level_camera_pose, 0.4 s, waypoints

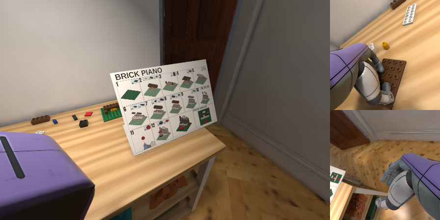R 475 130 43, -75 56 35, 64 48 59, 37, tips 15 21 124, 24 73 125, 6 72 125, -10 40 66. L -605 395 133, 0 100 0, 52 0 -85, 15, tips 17 -26 106, 17 -67 108, 6 -44 72, -10 -40 63. Base. Head 35 35. Camera 400, 0 57 82, 100 0 0
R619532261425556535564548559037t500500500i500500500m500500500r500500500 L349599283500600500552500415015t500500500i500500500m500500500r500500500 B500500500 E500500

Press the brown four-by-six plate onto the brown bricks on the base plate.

R619532261425557535564548560037i500499500 L350586284500600500552500415000t500496498i501506498m500500496r500500496 E499500
